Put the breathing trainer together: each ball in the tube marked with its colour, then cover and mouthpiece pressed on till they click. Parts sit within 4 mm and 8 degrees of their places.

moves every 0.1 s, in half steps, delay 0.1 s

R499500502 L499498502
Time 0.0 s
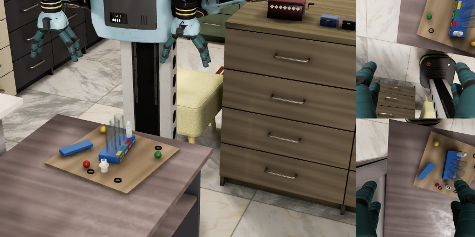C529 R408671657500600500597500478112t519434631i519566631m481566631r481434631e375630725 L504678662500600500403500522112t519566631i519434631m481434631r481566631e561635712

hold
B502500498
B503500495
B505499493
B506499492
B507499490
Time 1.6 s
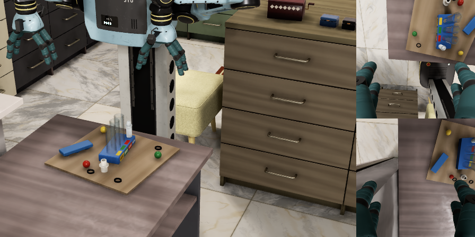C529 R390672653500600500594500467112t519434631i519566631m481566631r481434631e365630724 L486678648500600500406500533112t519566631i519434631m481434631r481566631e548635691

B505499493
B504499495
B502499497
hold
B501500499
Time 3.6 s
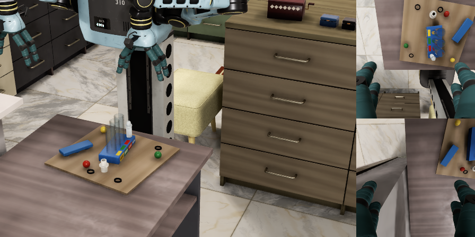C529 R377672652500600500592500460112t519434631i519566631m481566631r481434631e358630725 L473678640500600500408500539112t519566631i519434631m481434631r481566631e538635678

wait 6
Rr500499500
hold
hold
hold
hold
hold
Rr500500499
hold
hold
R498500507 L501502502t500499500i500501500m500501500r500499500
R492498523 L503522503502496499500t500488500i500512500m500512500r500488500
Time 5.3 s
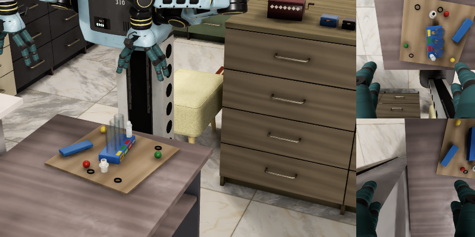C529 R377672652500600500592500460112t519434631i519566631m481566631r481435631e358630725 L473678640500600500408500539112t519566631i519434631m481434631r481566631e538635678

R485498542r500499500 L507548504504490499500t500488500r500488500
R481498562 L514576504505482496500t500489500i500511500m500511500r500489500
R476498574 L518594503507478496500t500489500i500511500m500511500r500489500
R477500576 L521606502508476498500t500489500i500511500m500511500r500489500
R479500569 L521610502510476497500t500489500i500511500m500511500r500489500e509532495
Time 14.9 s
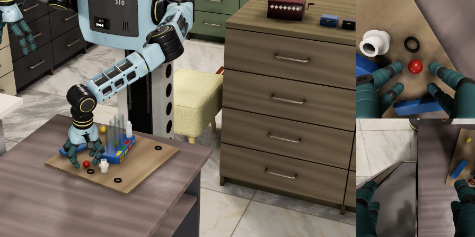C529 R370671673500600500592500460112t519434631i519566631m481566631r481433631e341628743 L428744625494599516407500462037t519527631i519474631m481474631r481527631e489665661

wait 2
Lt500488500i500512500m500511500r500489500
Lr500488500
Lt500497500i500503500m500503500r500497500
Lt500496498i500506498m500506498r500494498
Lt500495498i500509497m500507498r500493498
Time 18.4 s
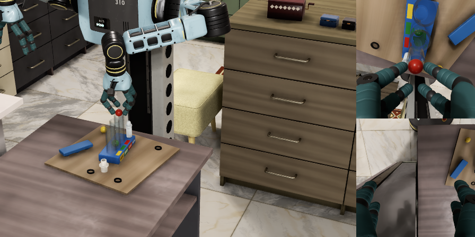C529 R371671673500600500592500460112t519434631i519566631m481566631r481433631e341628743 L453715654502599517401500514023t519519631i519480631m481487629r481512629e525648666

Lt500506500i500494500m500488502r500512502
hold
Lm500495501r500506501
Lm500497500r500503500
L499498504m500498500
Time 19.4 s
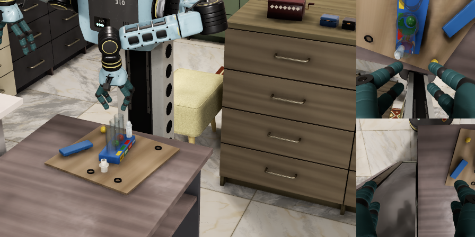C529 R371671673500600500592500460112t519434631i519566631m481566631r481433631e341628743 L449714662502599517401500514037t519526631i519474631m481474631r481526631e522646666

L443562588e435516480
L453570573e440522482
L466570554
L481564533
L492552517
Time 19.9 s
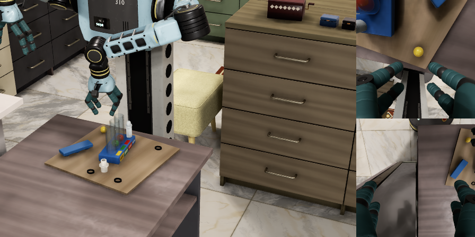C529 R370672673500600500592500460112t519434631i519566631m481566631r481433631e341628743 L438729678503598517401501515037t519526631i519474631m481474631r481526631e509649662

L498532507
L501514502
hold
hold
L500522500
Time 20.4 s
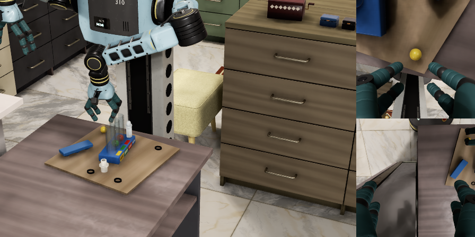C529 R370672673500600500592500460112t519434631i519566631m481566631r481433631e341628743 L437735679503599517401500514037t519526631i519474631m481474631r481526631e506652661

L500542500
L500548500
L502540499
L501524502
hold
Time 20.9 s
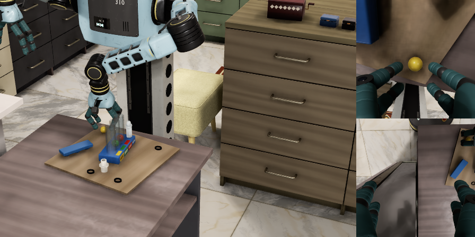C529 R370672673500600500592500460112t519434631i519566631m481566631r481433631e341628743 L437743679503598517401500514037t519526631i519474631m481474631r481526631e505656661

hold
hold
Lt500495500i500506500m500506500r500494500
Lt500489500i500512500m500512500r500488500
Lt500493500i500506500m500506500r500494500
Lt500496499i500506498m500506498r500494498
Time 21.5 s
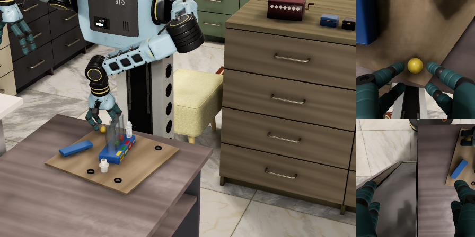C529 R370672673500600500592500460112t519434631i519566631m481566631r481433631e341628743 L437744679502599517401500515027t519521631i519478631m481478631r481521631e504657661

Lt500495498i500509497m500508497r500492497
hold
L502494501i500507498
L502470499
L502442499m500501500
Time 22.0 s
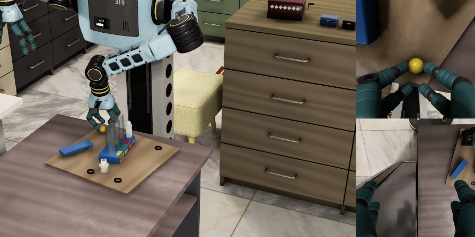C529 R370672673500600500592500460112t519434631i519566631m481566631r481433631e341628743 L437743679502599517401500514019t519518630i519483630m481488628r481511628e504656661

L503412491
L508394477e528452510
L513392454e533454513
L521404429e533464513
L529426408
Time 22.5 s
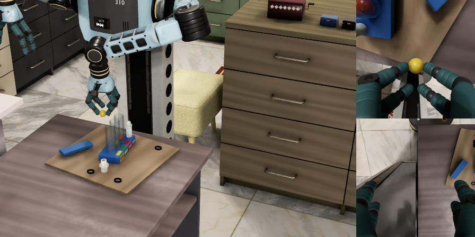C529 R370672673500600500592500460112t519434631i519566631m481566631r481433631e341628743 L438725675502599517401499514019t519518630i519483630m481489628r481511628e510648662

L533444392
L535462387
L533474386
L530486397
L527498415
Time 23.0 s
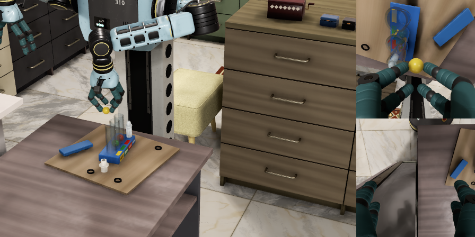C529 R371672673500600500592500460112t519434631i519566631m481566631r481433631e341628743 L445712651502598518401499514019t519518630i519483630m481489628r481511628e516646664

L518514442
L509526468
L505522488
hold
hold
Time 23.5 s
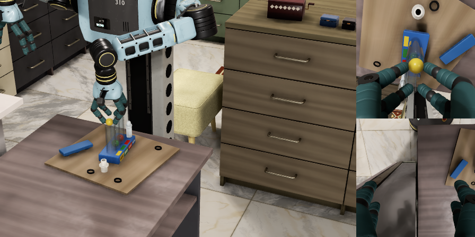C529 R371672673500600500592500460112t519434631i519566631m481566631r481433631e341628743 L448715638502598518401500515019t519518630i519483630m481489628r481511628e514648663

hold
Lt500497499i500505499
Lt500499500i500502500
Lt500501500i500499500m500499500r500501500
Lt500503500i500497500m500497500r500503500
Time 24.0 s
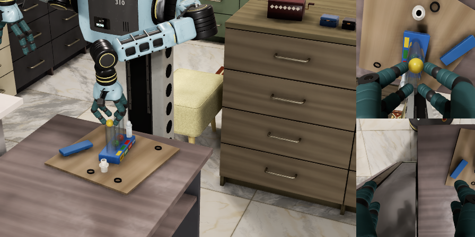C529 R370671673500600500592500460112t519434631i519566631m481566631r481433631e341628743 L448715638502599517401500514019t519518630i519483631m481489628r481511628e515649663

Lt500505500i500495500m500494501r500506501
Lt500514500i500486500m500482502r500518502
Lt500512500m500482502r500518502
Lt500508500
Lm500492501r500508501
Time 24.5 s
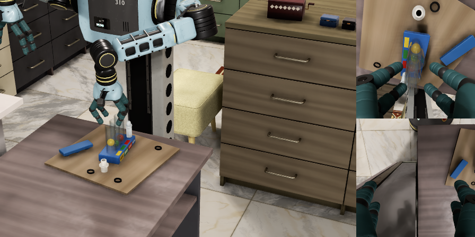C529 R371672673500600500592500460112t519434631i519566631m481566631r481433631e341628743 L448715638502599517401500514043t519530631i519471631m481475630r481525630e515649663

hold
L499496502
L497476503498510501500
L489456505496520501500
L467462510492532502500e470478498
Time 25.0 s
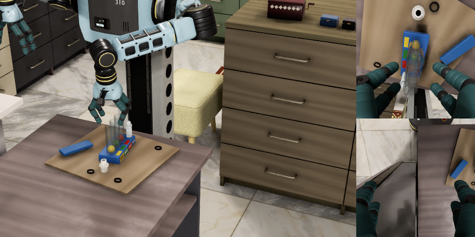C529 R371672673500600500592500460112t519434631i519566631m481566631r481433631e341628743 L448714638503599517401500516049t519533631i519467631m481468631r481532631e514648663

L443486513492536502500
L427514515492540502500
L424534517492540502500
L428548517491540505500
L432554518491540505500
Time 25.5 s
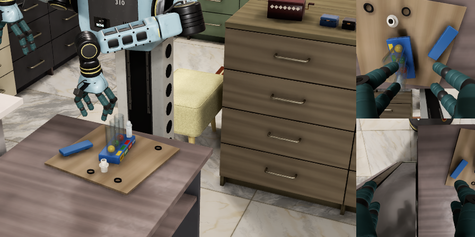C529 R370672673500600500592500460112t519434631i519566631m481566631r481433631e341628743 L436712640505599510410500543049t519533631i519467631m481468631r481532631e504646662

L436558517492540507500
L440560516492540507500
L450566513492538509500
L461568510494536508500
L477560507494530508500
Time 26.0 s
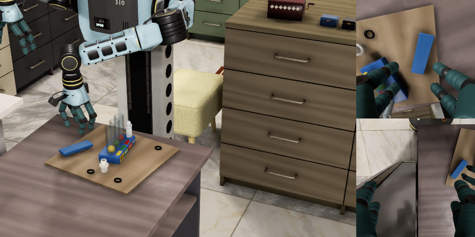C529 R370672673500600500592500460112t519434631i519566631m481566631r481433631e341628743 L421726643503600503428500569049t519533631i519467631m481468631r481532631e492653661

L491548505495524506500
L499528502
hold
L502502501
L502500501
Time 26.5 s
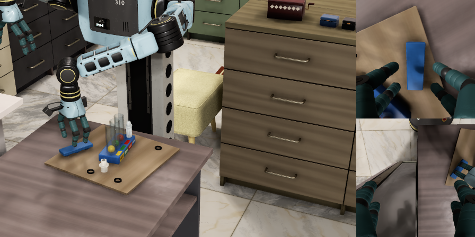C529 R370671673500600500592500460112t519434631i519566631m481566631r481433631e341628743 L418735644500600500440500580049t519533631i519467631m481468631r481532631e489658661

hold
hold
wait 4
L502522501
L502542501
L502550501
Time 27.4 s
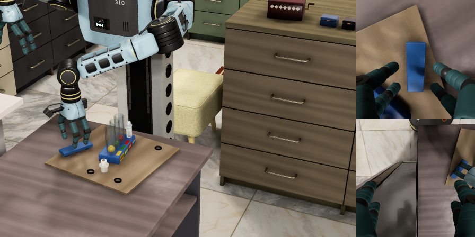C529 R370671673500600500592500460112t519434631i519566631m481566631r481433631e341628743 L418738644500600500439500580049t519533631i519467631m481468631r481532631e489658661

L502540501
L502524501
hold
hold
hold
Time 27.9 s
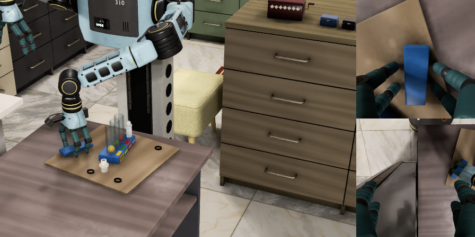C529 R370671673500600500592500460112t519434631i519566631m481566631r481433631e341628743 L418745644500600500439500580049t519533631i519467631m481468631r481532631e488662661

Lt500495500i500505500m500505500r500495500
hold
Li500505500m500505500r500495500
Lt500496500i500505500m500505500r500495500
Lt500496500i500505500m500505500r500495500
Lt500496501i500505500m500505500r500495500
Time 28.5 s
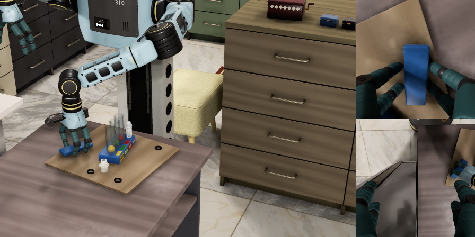C529 R370672673500600500592500460112t519434631i519566631m481566631r481433631e341628743 L418745644500600500439500580037t519526631i519474631m481474631r481526631e488662661

Lt500496500i500505500m500505500r500495500
Lt500501500i500501500m500501500r500499500
Lt500490497i500516495m500517495r500483495
Lt500479492i500532486m500533485r500468485
L501494502t500471487i500541476m500542475r500458475
Re501502496 L502470501500492500500e502480499
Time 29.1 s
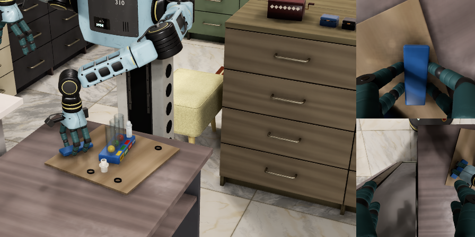C529 R370672673500600500592500460112t519434631i519566631m481566631r481433631e341628743 L418745644500600500439500580029t519523630i519478631m481478631r481522631e488662661

L504440501500482500500
L511408501500470500500t500474488
L523388501500462500500
L548388498500458500500
L572398497500456500500
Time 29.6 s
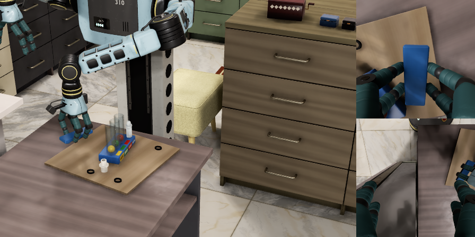C529 R370672673500600500592500460112t519434631i519566631m481566631r481433631e341628743 L420730644500600500427500569028t519522630i519478631m481478631r481522631e492654661

L596420494500456500500
L609442495502456499500
L607462495502460499500e594480520
L594478495501466498500
L570494498501474498500
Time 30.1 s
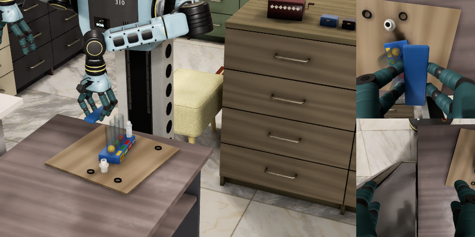C529 R371671673500600500592500460112t519434631i519566631m481566631r481433631e341628743 L440713642499600499409499541028t519522630i519478631m481478631r481522631e514645664

L546508499501482498500
L523510499
L509506502
hold
hold
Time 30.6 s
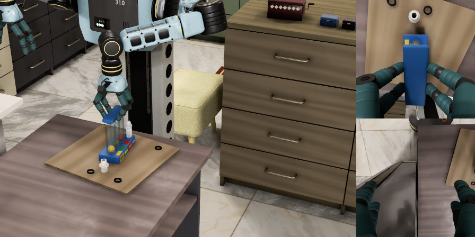C529 R371672673500600500592500460112t519434631i519566631m481566631r481433631e341628743 L450713641500600500404500529028t519522630i519478631m481478631r481522631e522646666

hold
L500502500
L500506500
L500510500500498500500
L501512502
L501514502
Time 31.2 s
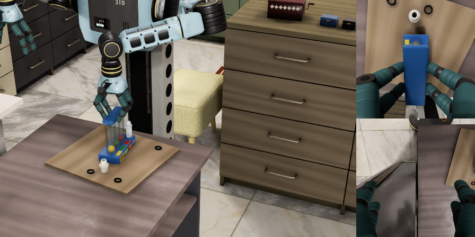C529 R371671673500600500592500460112t519434631i519566631m481566631r481433631e341628743 L450715641500600500404500528028t519522630i519478631m481478631r481522631e522646666

L501516502
L501518502
L501520502
L501520502
L501524502
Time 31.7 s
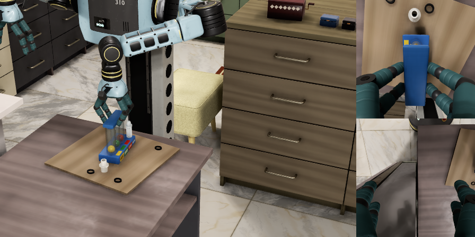C529 R371671673500600500592500460112t519434631i519566631m481566631r481433631e341628743 L450718641500600500404500528028t519522630i519478631m481478631r481522631e521647665

L502526501
hold
hold
hold
L502514501
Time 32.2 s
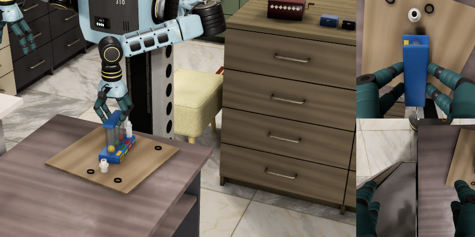C529 R370671674500600500592500460112t519434631i519566631m481566631r481433631e341628742 L450718641500600499404500528027t519522630i519478630m481478631r481521630e521647665

L502502501
L502494501
L502486501
hold
L501488504
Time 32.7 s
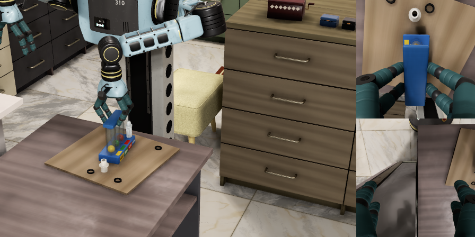C529 R370672673500600500592500460112t519434631i519566631m481566631r481433631e341628743 L450717641500600500404500528028t519522630i519478631m481478631r481521630e521647665

hold
hold
hold
hold
L501504502
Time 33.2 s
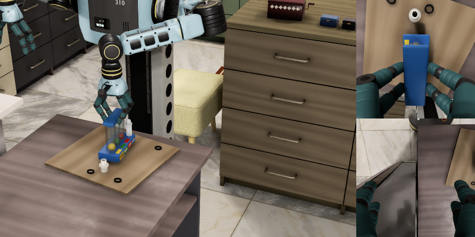C529 R371671673500600500592500460112t519434631i519566631m481566631r481433631e341628743 L450716641500600500404500528028t519522630i519478631m481478631r481521630e522647666

L501510502
L501510502
hold
hold
hold
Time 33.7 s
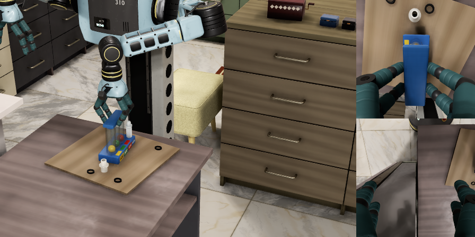C529 R370671673500600500592500460112t519434631i519566631m481566631r481433631e341628743 L450718641500600500404500528028t519522630i519478630m481478631r481521630e522647665

Lt500486495i500522491m500523491r500478491
Lt500499500i500499500m500499500r500499500
Lt500502500i500498500m500498500r500502500
Lt500504500i500496500m500496500r500504500
Lt500506500i500495500m500495500r500506500
L501500502t500507501i500495500m500495500r500507500
Lt500503501r500505500
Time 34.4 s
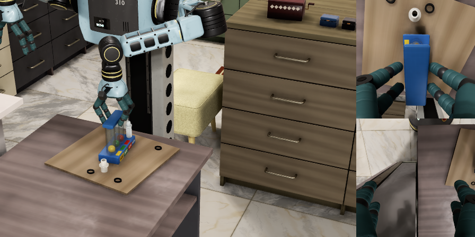C529 R371671673500600500592500460112t519434631i519566631m481566631r481433631e341628743 L450718641500600500404500528039t519528630i519473631m481472631r481527631e522647665

Lt500501501r500502500
L501486502500496500500
L502464499500488500500
L500440485500478500500
L495426462500470500500e484468503
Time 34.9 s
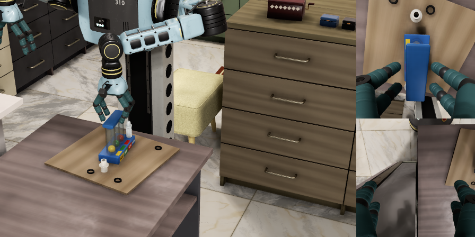C529 R371672673500600500592500460112t519434631i519566631m481566631r481433631e341628743 L450714641500600500403500523044t519530631i519470631m481470631r481530631e522647666

L490428438500464500500e465472496
L486440419500462500500
L483462409500460500500
L482486403498460501500
L484520413498460499500
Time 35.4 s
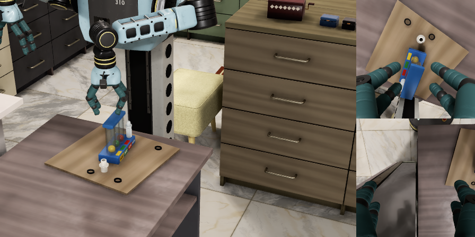C529 R370672673500600500592500460112t519434631i519566631m481566631r481433631e341628743 L447701625500600501400500495044t519530631i519470631m481470631r481530631e515642665

L490556430498460499500
L497584455498460499500
L502600479496460501500
L505600494496462501500
L507592502498466501500
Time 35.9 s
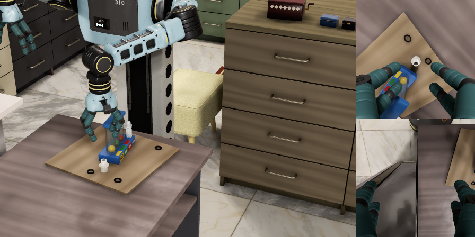C529 R370672673500600500592500460112t519434631i519566631m481566631r481433631e341628743 L445716612500600501407500464044t519530631i519470631m481470631r481530631e504649661

L506576505498474501500
L503560503498480501500
L503540503498488501500
L501520504500494500500
L501506504
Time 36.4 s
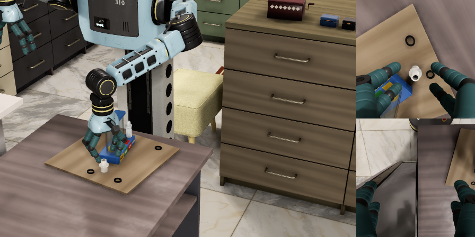C529 R370672673500600500592500460112t519434631i519566631m481566631r481433631e341628743 L446731612500600500415500448044t519530631i519470631m481470631r481530631e503656661

hold
hold
L501520502t500495500i500504500m500505500r500496500e487502500
L501540502e485516498
L501548502t500495500i500504500r500496500
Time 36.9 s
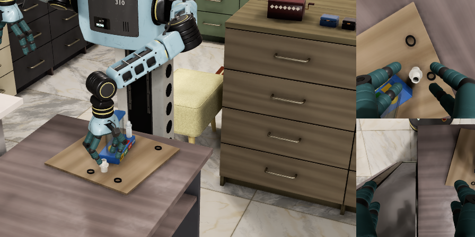C529 R371672673500600500592500460112t519434631i519566631m481566631r481433631e341628743 L446733612500600500415500448040t519528631i519472631m481472631r481529631e503656661

L501540502t500499500i500501500m500501500r500499500
L501524502t500494498i500509498m500509498r500491498
Lt500499500i500502500m500501500r500498500
Lt500495499i500506499m500507499r500493499
Lt500502501i500498501m500497501r500502501
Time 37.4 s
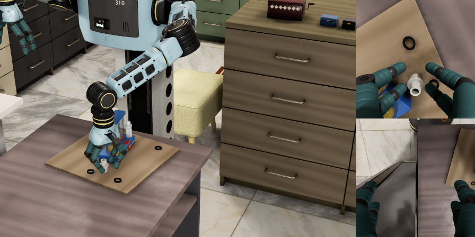C529 R371671673500600500592500460112t519434631i519566631m481566631r481433631e341628743 L446740612500600500415500448026t519521630i519479630m481479630r481522630e501660660

Lr500502501
Lt500496501i500503501m500503501r500497501
Lt500495500m500504500
Lt500495500m500505500
Lt500494500i500505500m500505500r500495500
Li500505500m500505500r500495500
Lt500495500i500505500m500505500r500495500
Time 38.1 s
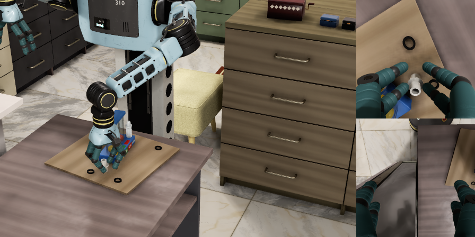C529 R370671673500600500592500460112t519434631i519566631m481566631r481433631e341628743 L446740612500600500415500448019t519517631i519482631m481482631r481518631e501660660

Lt500494500i500505500m500505500r500495500
Lt500494500i500505500m500500499r500500499
Lt500494500i500505500m500500499r500500499
Lt500495500i500505500
Li500505500
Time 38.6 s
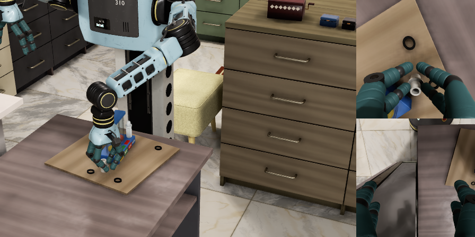C529 R370671673500600500592500460112t519434631i519566631m481566631r481433631e341628743 L446740612500600500415500448002t519507631i519489631m481484631r481516631e501660660

Li500505500m500500501
L501494502500498500500t500496497i500506497m500506498r500494498
L503472503500486500500t500496498i500504498m500505499r500495499
L506448505498474501500t500495498i500505497m500506498r500495499
L506426507498464501500i500505498
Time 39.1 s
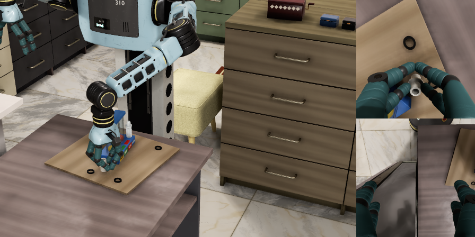C529 R370672673500600500592500460112t519434631i519566631m481566631r481433631e341628743 L446739612500600500416500445000t519505631i519492631m481485631r481515631e501659660

L507418508500460500500
L506416507502456499500
L504416507502456499500t500497499i500505498
L505416511500454500500
L506416515500456500500i500504498
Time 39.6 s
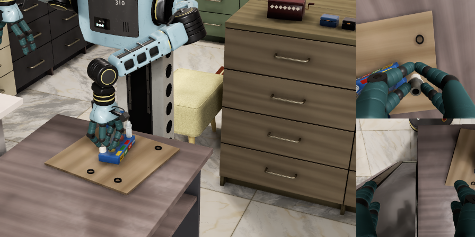C529 R371671673500600500592500460112t519434631i519566631m481566631r481433631e341628743 L448721613500600500438500422000t519504631i519492631m481485631r481515631e506650661

L509418522500456500500t500497498
L512420534502456499500e520458513
L517430549502454499500e532458517
L520440561502454499500
L526456572502456499500
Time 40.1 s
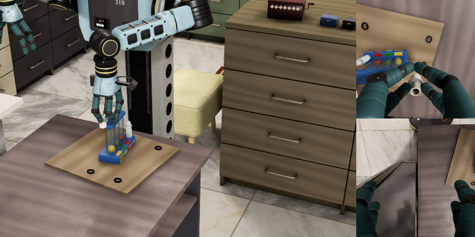C529 R371671673500600500592500460112t519434631i519566631m481566631r481433631e341628743 L450703619500600499469499405000t519504631i519492631m481485631r481515631e512641665

L528468579502456499500
L530482585502456499500t500498499i500504498
L528492588502454499500
L529500590502456499500
L529508590502456499500e547496526
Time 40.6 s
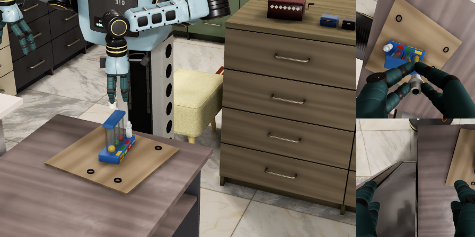C529 R371671673500600500592500460112t519434631i519566631m481566631r481433631e341628743 L456696636500600499505499400000t519505631i519492631m481485631r481515631e525636670

L528518586502456499500
L524530581502454499500
L519548570502454501500
L513562557502456501500
L508572539502456499500
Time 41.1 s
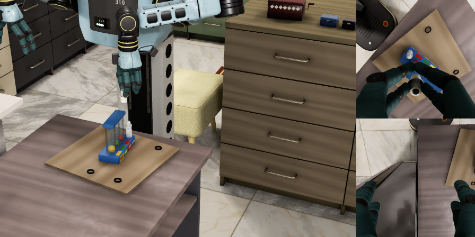C529 R371671673500600500592500460112t519434631i519566631m481566631r481433631e341628743 L462701655500600499540499408000t519505631i519492631m481485631r481515631e536637675

L503574524502458499500i500503499
L500564513502466499500e494528485
L498550509502476499500t500498499
L500528506500486500500i500503498
L499512504
